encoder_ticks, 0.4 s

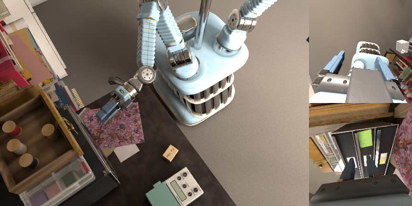R joints 23 -25 -20 121 -136 42 26, 248 -694 139, 26 -97 -3, -6 2 -100, 36. L joints -23 12 2 63 -20 113 18, 425 202 163, 0 0 -100, 0 -100 0, 94. Torso joints 239. Camera 671 -723 1026, -37 22 -90, 54 84 -2
2314,1763,1822,3430,506,2526,2339,36,1789,2179,2070,2762,1819,3335,2252,94,239

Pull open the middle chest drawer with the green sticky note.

2294,1769,1798,3430,471,2544,2404,36,1788,2179,2070,2762,1818,3335,2253,94,239
